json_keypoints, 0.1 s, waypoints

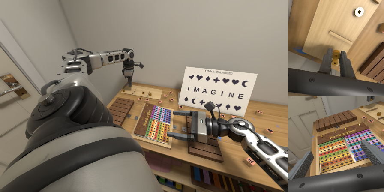R 335 219 85, -50 79 -34, 84 54 0, 110. L 337 640 67, 0 1 -100, -57 -82 -1, 18. Base. Head 57 38. Camera 87 72 434, 43 66 -62, 84 -54 0
{"right": {"points": [395.0, 124.4, 126.7, 279.7, 184.6, 85.3, 389.3, 254.4, 85.5]}, "left": {"points": [337.3, 638.8, 187.5, 326.1, 624.4, 67.4, 347.8, 655.4, 67.6]}, "base": [0.0, 0.0, 0.000], "head": [0.995, 0.663]}

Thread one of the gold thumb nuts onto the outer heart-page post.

{"right": {"points": [394.3, 124.0, 126.8, 279.5, 184.9, 85.3, 389.5, 254.0, 85.6]}, "left": {"points": [336.9, 609.0, 190.7, 332.5, 599.4, 70.8, 341.3, 617.4, 70.7]}, "base": [0.0, 0.0, -0.001], "head": [0.986, 0.664]}
